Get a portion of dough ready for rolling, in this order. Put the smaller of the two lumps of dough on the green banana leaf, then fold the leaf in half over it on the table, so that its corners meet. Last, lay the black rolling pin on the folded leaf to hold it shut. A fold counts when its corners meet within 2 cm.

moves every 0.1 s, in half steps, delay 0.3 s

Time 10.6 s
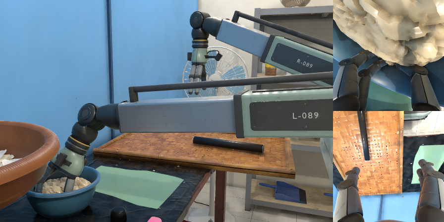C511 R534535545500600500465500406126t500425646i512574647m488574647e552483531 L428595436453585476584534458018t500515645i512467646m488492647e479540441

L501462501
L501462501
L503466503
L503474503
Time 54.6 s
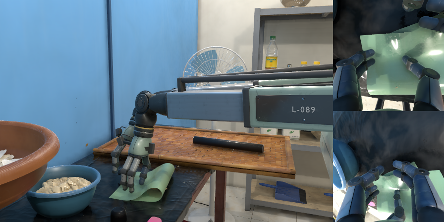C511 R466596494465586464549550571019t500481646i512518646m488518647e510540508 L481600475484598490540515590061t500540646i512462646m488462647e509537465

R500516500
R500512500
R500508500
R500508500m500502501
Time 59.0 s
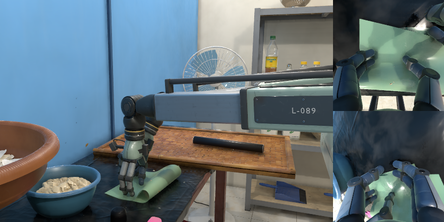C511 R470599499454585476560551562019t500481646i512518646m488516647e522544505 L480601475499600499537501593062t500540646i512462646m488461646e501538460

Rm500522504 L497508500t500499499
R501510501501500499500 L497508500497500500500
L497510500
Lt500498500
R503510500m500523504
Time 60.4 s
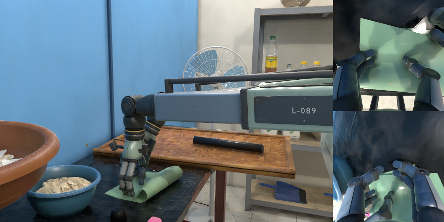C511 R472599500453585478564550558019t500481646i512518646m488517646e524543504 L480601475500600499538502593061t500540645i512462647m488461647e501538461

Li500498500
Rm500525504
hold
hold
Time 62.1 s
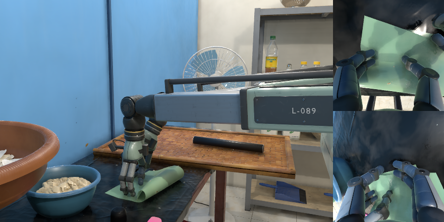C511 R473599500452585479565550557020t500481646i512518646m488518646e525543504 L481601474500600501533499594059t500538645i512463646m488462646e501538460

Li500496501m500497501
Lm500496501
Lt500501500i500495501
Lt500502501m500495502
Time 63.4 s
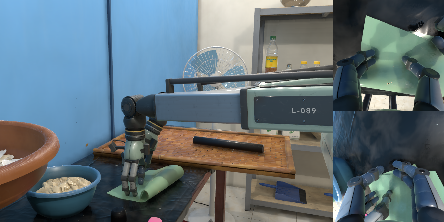C511 R473599500452585479565550557020t500481646i512518646m488518647e525543504 L481601474500600500527500596060t500539646i512461647m488462647e501538460

Rm500523503 L501500499500496500500t500495500i500504499m500505499
L503500500500494500500
L504500498500492500500
L506500500500492500500t500496499i500504499m500504499
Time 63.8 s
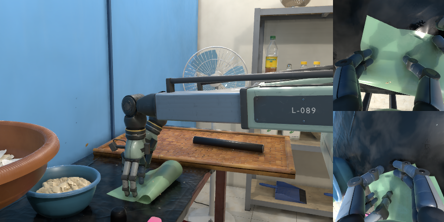C511 R473599500452585479565550557020t500481646i512518646m488518647e525543504 L482601474500600499526501597067t500541646i512456648m488457648e501537460

L507500498500490500500i500503500
L507500498500490500500t500498500m500503500
L506500500500492500500
L503500500500494500500i500501500
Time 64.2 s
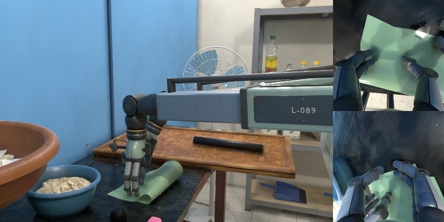C511 R473599500452585479565550557020t500481646i512518646m488518647e525543504 L482601474500600500522500598057t500536645i512460647m488462647e502537459

L503500500m500502500
Rm500522504 Lt500499500
hold
hold
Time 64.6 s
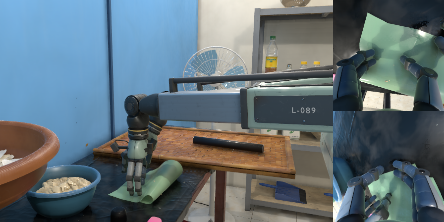C511 R473599500452585479565550557020t500481646i512518646m488519647e525543504 L483600473500600500516500599054t500534645i512462647m488464647e504537459

L499498501494498500500
L500494503489498501500
L499490504485500502500
L499490504485500502500i500501500
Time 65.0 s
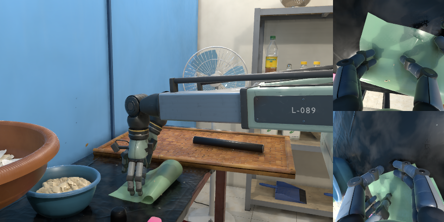C511 R473599500452585479565550557020t500481646i512518646m488518647e525543504 L484600473500600499516501599053t500534645i512463647m488465647e504537459

hold
L500498503494498500500
Rm500521504 L500500503499496501500
L502500504500492500500
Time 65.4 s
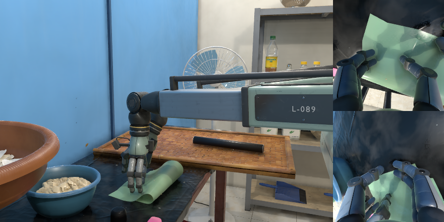C511 R473599500452585479565550557020t500481646i512518646m488518647e525543504 L484599474499600491515509598052t500534645i512463647m488466646e504536464

L502500504500490500500t500507500i500498500m500495500
L500500506500488500500
L499500504500488500500t500506500m500496500
L499500504500488500500
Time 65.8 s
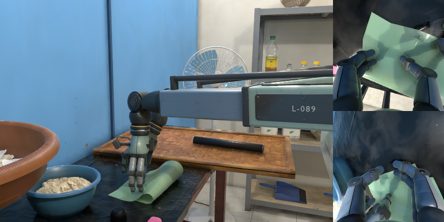C511 R473599500452585479565550557020t500481646i512518646m488518647e525543504 L484599474499599490512510599052t500533645i512463647m488466646e504536465

L499500504500490500500
L499500504500492500500
hold
hold
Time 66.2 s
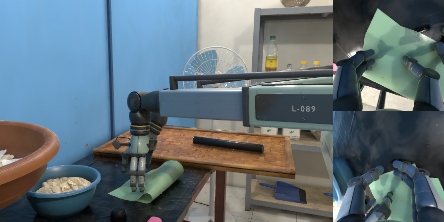C511 R473599500452585479565550557020t500481646i512518646m488518647e525543504 L484599475499599489504511599060t500539645i512462647m488462646e504536466

hold
L499498501494502500500
Rm500520504 L496496504489508501500
L493498505487518499500
L489498503490526499500
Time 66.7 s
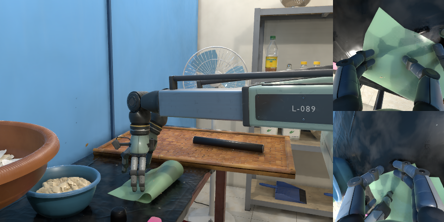C511 R473599500452585479565550557020t500481646i512518646m488518647e525543504 L484599475500599490502510599060t500539645i512462647m488462646e504536466

L489502503496532499500
L487502502500532500500
L489504501503528500500
L492502500506522500500
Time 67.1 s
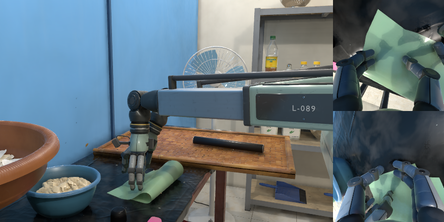C511 R473599500452585479565550557020t500481646i512518646m488518647e525543504 L483598476499599483511517598061t500540645i512462647m488462646e503536470

L494502500506514500500
L496502502503508500500
L497502500
hold
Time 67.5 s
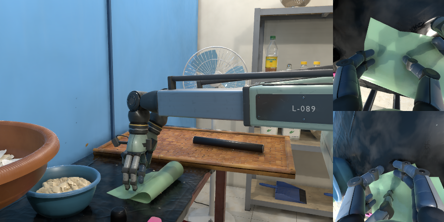C511 R473599500452585479565550557020t500481646i512518646m488518647e525543504 L481599476496599485529516595061t500540645i512462647m488462646e503536470

Rm500520504
hold
hold
L499504499504500498500
L499508499505500497500
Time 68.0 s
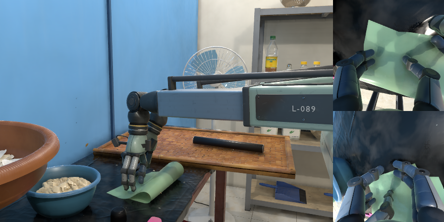C511 R473599500452585479565550557020t500481646i512518646m488518647e525543504 L481599476495599486532514594061t500540645i512462647m488462646e503536469

L497512497508500497500
L497512497508500497500
L498512496511500497500
L499512499511500497500
Rm500519504 L499510499508500497500t500500501
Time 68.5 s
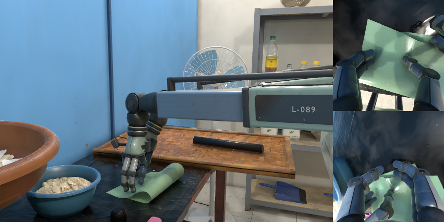C511 R473599500452585479565550557020t500481646i512518646m488518647e525543504 L481600476497599489532511594061t500540645i512462647m488462646e502537467

R500510500 L499510499505500497500
R501502501 Lt500501501
R501494501500498500500
R497488497500490500500
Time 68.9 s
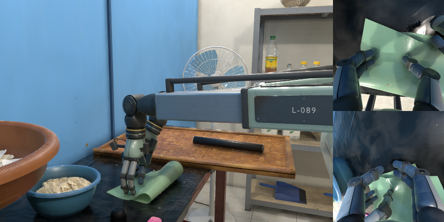C511 R473599500452585479565550557020t500481646i512518646m488518647e525543504 L480601476499600497533503594060t500539645i512462647m488462646e501538463

R493486493501480501500
R486488485500472503500m500512502 Lm500499500
R483494477499466501500m500506501
R483500471499464501500m500501500
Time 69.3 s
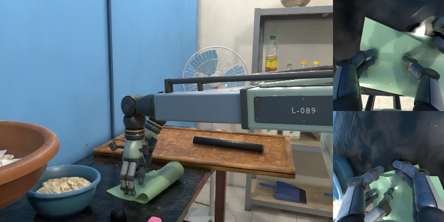C511 R473598500453585478564550558023t500481646i512518646m488524649e525542505 L480601476500600499533501595061t500540646i512462647m488462646e501538462

R487504470499464501500m500496499
R491506474499474501500m500493498
R495506482500484500500m500491498
R497504492500494500500m500491498
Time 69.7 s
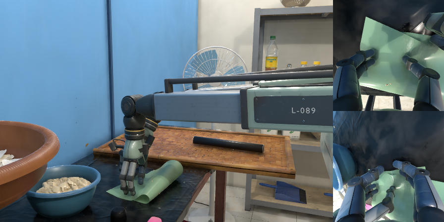C511 R471596497457585469551551569027t500481646i512518646m488533650e520541506 L480601476500600499533501595061t500540646i512462647m488462646e501538462

Rm500491498
hold
Lm500499501
R500498500
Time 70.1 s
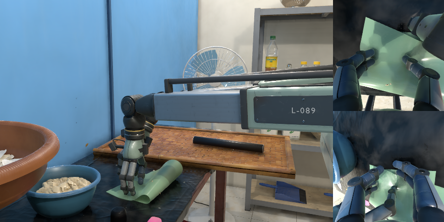C511 R470597493461585464542551575023t500481646i512518646m488525648e517542506 L480601476500600499533501595061t500540646i512462647m488462646e501538462

Lt500501500
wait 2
R500504500
R500510500 Lm500498500
R501514499
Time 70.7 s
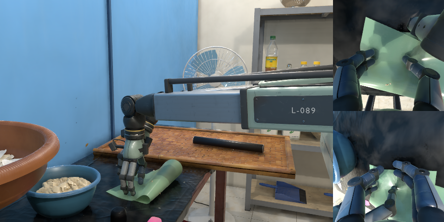C511 R470597493461585464542551575020t500481646i512518646m488519647e517542506 L480601476500600499533501595061t500540645i512462647m488462647e501538462

R500514500
R500510500
R500508500
R499508499
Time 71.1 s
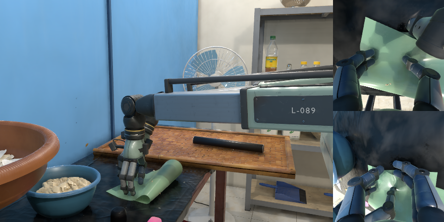C511 R470599493461585464542551575019t500481646i512518646m488518646e517543506 L480601476500600498533502595061t500540645i512462647m488462647e501538462

Lt500501501
R500506500500502500500m500505502
R501506501500504500500
R503504503500506500500m500507503
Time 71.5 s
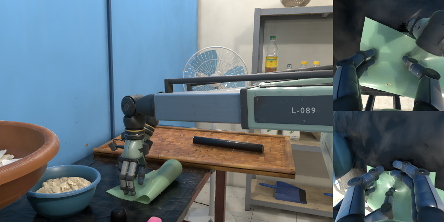C511 R470600493461585464542551575018t500481646i512518646m488514645e517544506 L480601476500600499532502595061t500540645i512462647m488461647e501538462

R504504504500508500500m500508503
R506504505500508500500m500509503 Lm500498500
R506504505500508500500m500510503
R506504505500508500500m500511504
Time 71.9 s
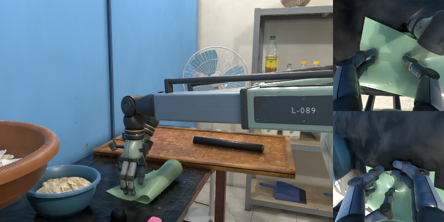C511 R470600493460585465544551574017t500481646i512518646m488514645e518544506 L480601476500600499532501595061t500540646i512462647m488461647e501538462

R506504505m500512504
R506504505500504500500m500513504 Lt500501500
R504506504m500514504 L499508499
R503506503499502499500m500515504
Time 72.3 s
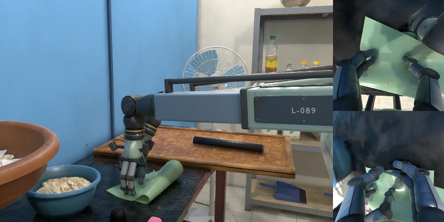C511 R471600494458585467548551571017t500481646i512518646m488514645e519544506 L480601476500600499533501594061t500540646i512462647m488462647e501538462

hold
Rm500516504
Rm500517504 Lm500497500
Rm500518504
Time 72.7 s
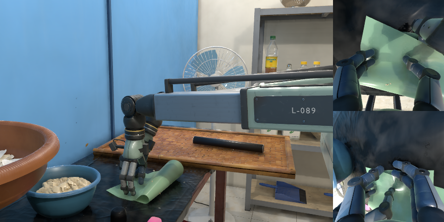C511 R471600495457584467549552570017t500481646i512518646m488514646e520544506 L481601476500600499533501594062t500541645i512462647m488462646e501538462

Rm500519504 Lt500499500
R501506499m500520504 L497508497
R500506497m500520504 L496506496
R497506492m500521504 L492506491
R494508486m500521504 L491506486m500496501
R489508479 L488506484t500498501
R484510475 L488506481
R484512475 L486506480
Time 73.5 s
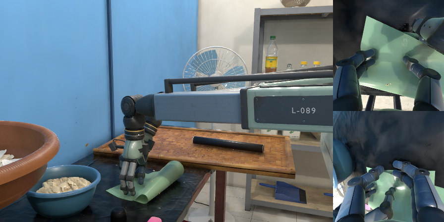C511 R471599494458584467549552570019t500481646i512518646m488516646e520544506 L480601475500600499533501594062t500541645i512462646m488462646e500538461

R484512475 L485508481
R489512479 L488508484t500498500m500498500
R492512485 L489508488
R494504492500498500500 Lm500499500
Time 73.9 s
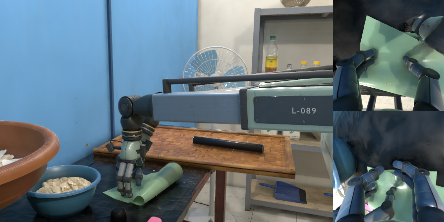C511 R469599491458585467549551570020t500481646i512518646m488519646e518544503 L479601472500600499533501594062t500540646i512462647m488460647e499538459

R494496497501494501500m500516504
R493490499500484503500
R493488499500472503500m500513503 Lm500500499
R493488499501464501500m500510502 L497508497m500500499
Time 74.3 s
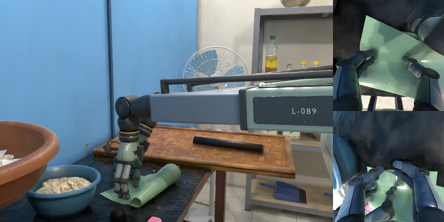C511 R467599488458585467549551570020t500481646i512518646m488520647e516543501 L477601470500600499533501594062t500540646i512462647m488460647e498538457

R496492496501460501500m500505501 Lm500501500
R497498492501458501500m500501500
R500500492501458501500m500497499 Lt500498500
R500502492501458501500m500493498
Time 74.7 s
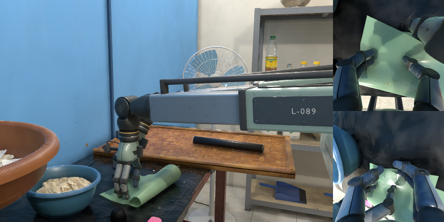C511 R466597488463585462538551577025t500481646i512518646m488529650e513542503 L477601470500600499533501594062t500540646i512462647m488460646e497538457

R501502493501458501500m500490498
R503504494501466501500m500490498
R501502496501474501500m500493498 Lm500502500
R501502496500484500500
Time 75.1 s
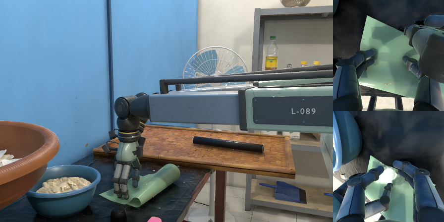C511 R467597486473585455516550585025t500481646i512518646m488529649e507542506 L477601470500600499533501595062t500540646i512462647m488460646e497538457

Rm500498499
hold
Lm500503501
hold
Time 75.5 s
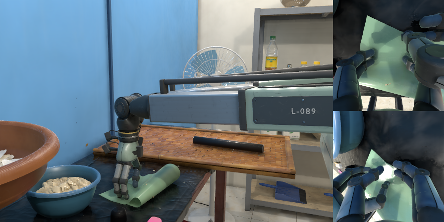C511 R467597485481585451500550587020t500481646i512518646m488519647e502542507 L477601470500600499533501595062t500540645i512462647m488460646e497538457

hold
R499504501 Lt500497500m500503500
R499510501
R499514501
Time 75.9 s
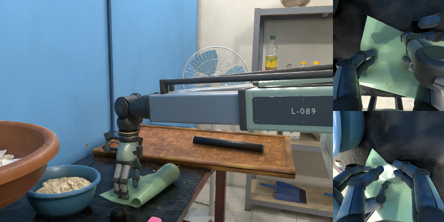C511 R467597485482585451499550587020t500481646i512518646m488519646e502542507 L477601470500600499533501595062t500540646i512462647m488461647e497538457

R500514500
R501510501
R503510500 L499508499500500500500
R504508501 L499510499m500503499
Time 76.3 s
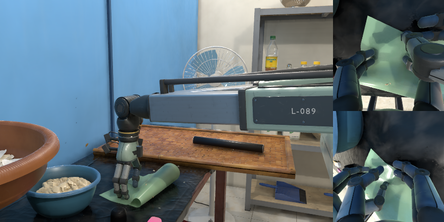C511 R467599485481585451499550587020t500481646i512518646m488518646e502544507 L477601470500600499533501595062t500540645i512462647m488461647e497538457

Rm500504502 L499510499500498500500t500497500
R504506501m500505503 L500510500
Rm500507503 L501510499500496500500
L501510499500494500500
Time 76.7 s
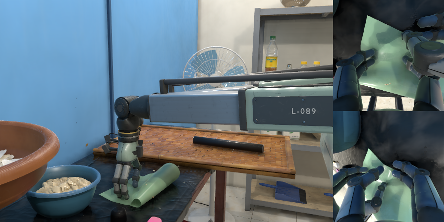C511 R467600486481585451499550587018t500481646i512518646m488514645e502544508 L477601470500600499533501594062t500540645i512462647m488461647e497538457

Rm500509503 L503510497500490500500m500504500
Rm500510504 L503510497499488499500
Rm500511504 L504510498499486499500
Rm500512504 L504510498499486499500t500496500
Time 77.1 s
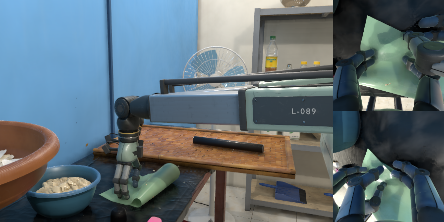C511 R467600486481585451499550587017t500481646i512518646m488513645e502545508 L477601470500600500531500595062t500540645i512462646m488461646e498538456

Rm500513504 L504510498500486500500
Rm500514504 L503510497500488500500i500498501
Rm500515504 L503510497500488500500m500503501
Rm500516504
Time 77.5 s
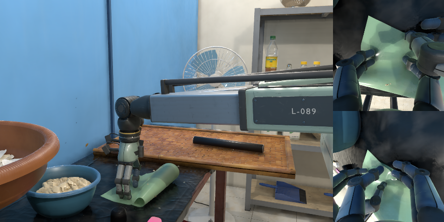C511 R467600486481585451499550587017t500481646i512518646m488513645e502545508 L478601470500600499524500597061t500540645i512462646m488461646e498538456

R501506501m500517504 L501510499499494499500
Rm500518504 Lt500499500i500495501
Rm500519504
Rm500520504 Li500494501
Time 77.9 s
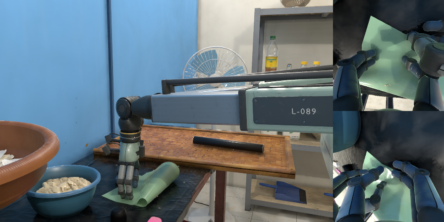C511 R468600486481585451499550587017t500481646i512518646m488513645e502545508 L478601469500600500518501598057t500538646i512464646m488462646e499538456

Lt500501500
Rm500521504 Li500493501m500501500
hold
Rm500522504 L501504501494498500500
L501500501487498502500t500501500i500492500
Rm500523505 L500496503487500502500t500501500i500493500
L500492503487502502500t500501500i500501499m500500501
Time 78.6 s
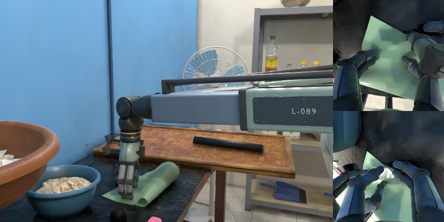C511 R468600486481585451499550587018t500481646i512518646m488515646e502544508 L478601469500600499517501598058t500538645i512463647m488462647e499538456

Rm500523505 L499494504492508500500i500504499m500499500
L496496504496514502500i500505500
Rm500523504 L493498505500520500500
Rm500523504 L492500506500524500500
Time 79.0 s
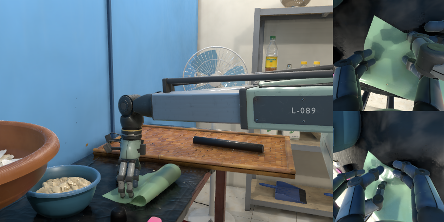C511 R468599486482585451499550587019t500481646i512518646m488516646e502544508 L478600470499600491518509598062t500539645i512457647m488463647e499537460

L492500506500526500500m500499500
Rm500523504 L492500506500526500500
Rm500524504 L493500505500520500500t500501501
L495500503500514500500
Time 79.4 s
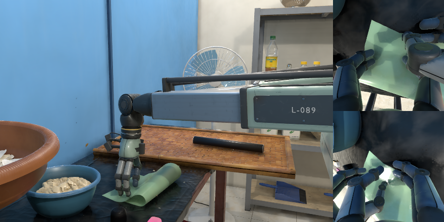C511 R468599486482585451499550587019t500481646i512518646m488517646e502544508 L477600470497600491530510595061t500540645i512461647m488462647e499537461

hold
hold
hold
L499500499
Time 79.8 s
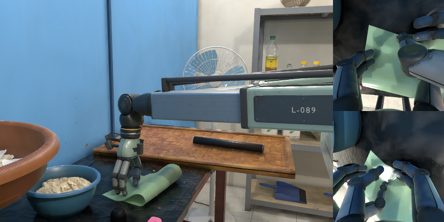C511 R468599486482585451499550587019t500481646i512518646m488518646e502544508 L476600471496600491541510591061t500540646i512461647m488462647e498537462

L500500497
Rm500524504 L500500494t500500499
L498500493
L497504495501500499500
L498510496504500498500
